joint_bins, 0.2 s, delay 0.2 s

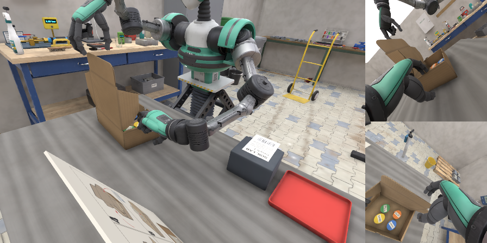R joints 104 -1 -62 55 52 -99 50, 610 39 294, -10 0 -99, 99 -7 -10, 60, tips 15 9 124, 24 84 125, 6 84 125, -10 40 66, -22 39 59. L joints 58 45 -43 56 132 -86 -93, 553 235 59, 5 -59 -81, -2 81 -59, 60, tips 16 -10 124, 24 -84 125, 6 -84 125, -10 -40 66, -21 -39 60. Torso joints 237. Base. Camera 871 670 409, -64 -59 -49, -70 71 7

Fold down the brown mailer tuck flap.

128 128 128 128 128 128 128 158 128 128 128 128 128 128 128 128 128 128 128 128 128 128 128 128 128 128 128 128 128 128 118 128 128 128 127 127 128 128 128 128 128 128 128 128 128 128 128 128 128 128
